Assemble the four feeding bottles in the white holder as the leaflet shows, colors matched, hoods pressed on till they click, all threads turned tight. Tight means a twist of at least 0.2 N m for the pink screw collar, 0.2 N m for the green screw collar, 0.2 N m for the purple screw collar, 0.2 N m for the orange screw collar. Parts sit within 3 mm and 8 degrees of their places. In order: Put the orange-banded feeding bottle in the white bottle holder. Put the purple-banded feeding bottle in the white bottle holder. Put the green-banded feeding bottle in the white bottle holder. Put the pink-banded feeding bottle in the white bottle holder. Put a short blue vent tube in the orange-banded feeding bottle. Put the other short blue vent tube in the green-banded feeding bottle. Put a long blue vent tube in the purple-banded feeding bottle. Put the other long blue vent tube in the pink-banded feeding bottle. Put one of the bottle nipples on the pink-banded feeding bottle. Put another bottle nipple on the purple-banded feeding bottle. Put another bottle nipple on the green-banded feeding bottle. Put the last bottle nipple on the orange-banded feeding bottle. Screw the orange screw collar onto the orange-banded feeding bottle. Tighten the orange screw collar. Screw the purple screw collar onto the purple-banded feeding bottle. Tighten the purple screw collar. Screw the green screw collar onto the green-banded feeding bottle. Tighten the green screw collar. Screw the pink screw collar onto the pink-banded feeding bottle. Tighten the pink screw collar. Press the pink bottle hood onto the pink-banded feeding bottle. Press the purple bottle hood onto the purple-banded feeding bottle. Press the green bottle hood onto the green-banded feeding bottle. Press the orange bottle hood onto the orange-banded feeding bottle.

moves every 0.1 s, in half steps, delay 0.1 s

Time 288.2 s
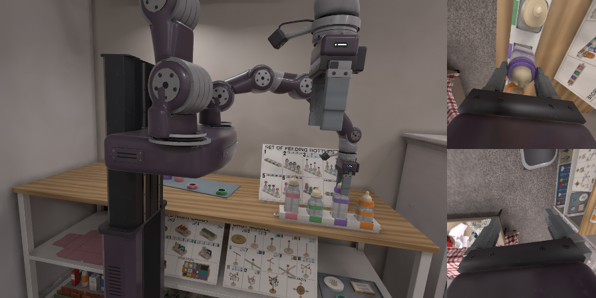C511 R543512348501600500519500598094e487421372 L627585480500600500528500596057e573484475

L496500500500610500500
L497500499501610502500
L497500499501612502500
L497500499500612500500
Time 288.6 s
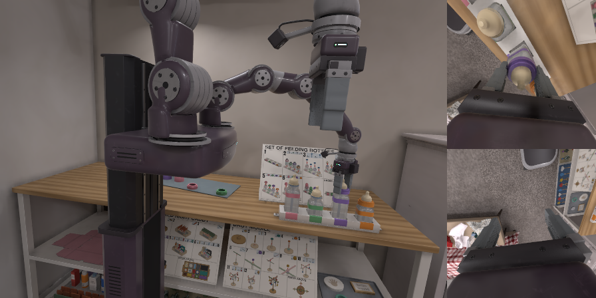C511 R543512348501600500519500598094e487421372 L627585480500600500584500554057e573484475

L496500500500612500500
L496500500500610500500
L497500499501600502500
L497500499501586502500
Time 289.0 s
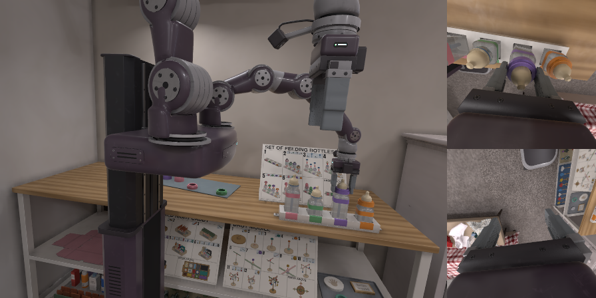C511 R543512348501600500519500598094e487421372 L627585480501600500595499468057e573484475

L497500499500564500500
L498498501500546500500
L498498501500532500500
L497498499500518500500
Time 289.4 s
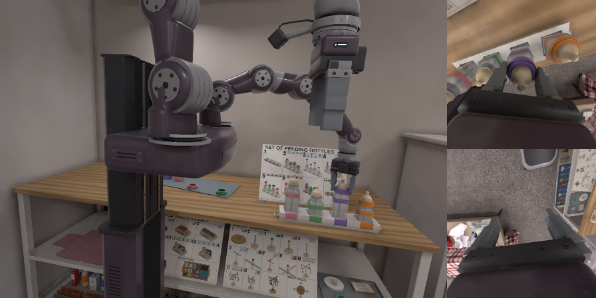C511 R543512348501600500519500598094e487421372 L627585480500600500575500433057e573484475

L497498499
hold
L497498499500504500500
hold
L497498499500504500513
hold
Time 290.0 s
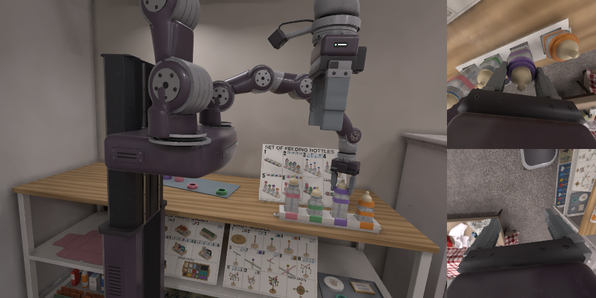C511 R543512348501600500519500598094e487421372 L627585480500600500572500430057e573484475

hold
hold
L498492501
L497466502500498500500
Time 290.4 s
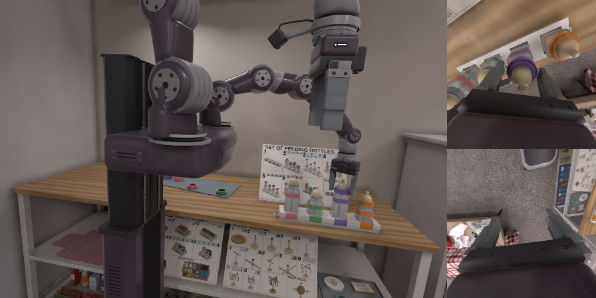C511 R543512348501600500519500598094e487421372 L627585480500600500571500429070e573484475

L492438503500494500500
L478418510500476500500
L461414520500456500500
L443422534500432500500
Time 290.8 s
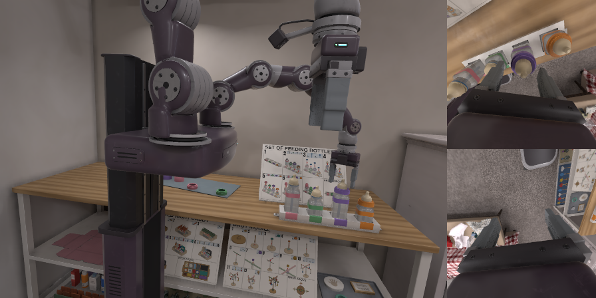C511 R543512348500600500519500598094e487421372 L625575481500600500576500435070e570475476

L428440544498414501500
L417458548499408503500
L410470553499408503500
L405482556501410502500
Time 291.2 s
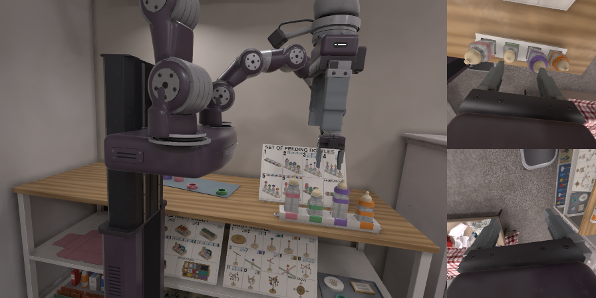C511 R543512348500600500519500598094e487421372 L611562489501600500599499485070e560458480

L404490557501414502500
L402498555499420503500
L402502555499422503500
L404508557499426503500
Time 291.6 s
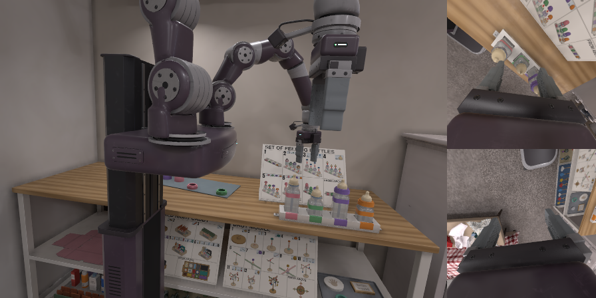C511 R543512348500600500519500598094e488421372 L594560499501600500592499539070e550449487

L404512557501428502500
L402518555501428502500
L404520554501430502500
L405522556501430502500
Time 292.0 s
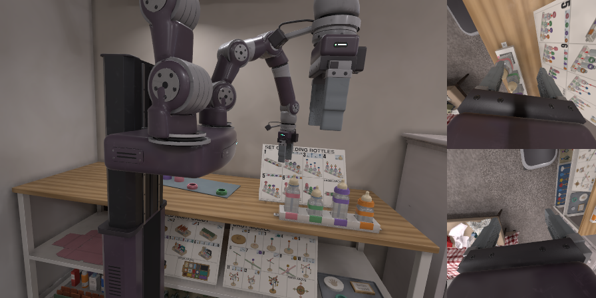C511 R543512348500600500519500598094e488421372 L572563512501600500554500584070e541446494

L407526555501430502500
L407528555501430502500
L406530553501430502500
L408534552501430502500
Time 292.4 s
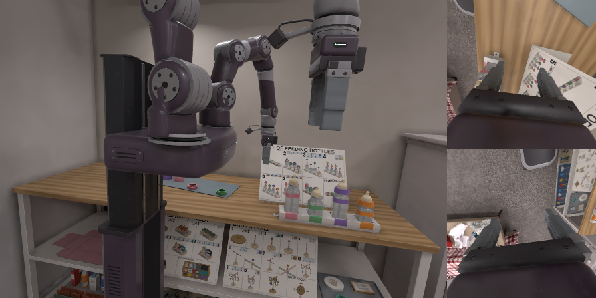C511 R543512348501600500519500598094e488421372 L553568524501600500506500600070e532447504

L410536553501428502500
L412540552501424502500
L411544550501422502500
L414548551501418502500
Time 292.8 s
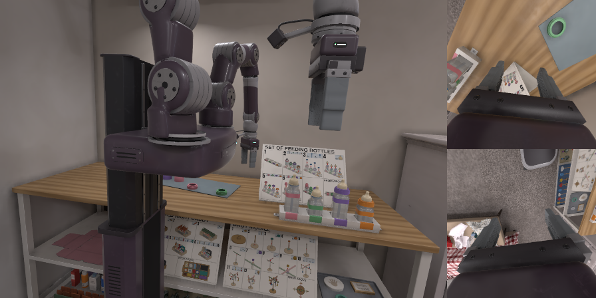C511 R543512348501600500519500598094e488421372 L534576535501600499456501590070e523452516

L415550550501414502500
L420556546501414502500
L426560540501418502500
L440566532501434502500
